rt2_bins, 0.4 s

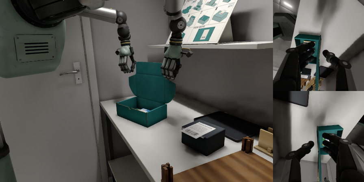R 632 -176 1022, 1 14 -99, -100 7 0, 23, tips 0 -22 145, 23 19 147, 0 20 147, -23 19 147. L 650 140 1027, -1 -13 -99, 100 -5 -1, 23, tips 0 21 145, 23 -19 147, 0 -19 146, -23 -19 147. Base. Camera -128 -653 1186, 70 67 -26, 68 -73 -6

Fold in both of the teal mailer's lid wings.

0 130 133 95 128 129 128 235 128 131 128 128 124 128 128 124 128 128 124 128 130 123 94 127 129 126 236 128 125 128 128 132 127 128 131 128 128 132 128 128 128 128
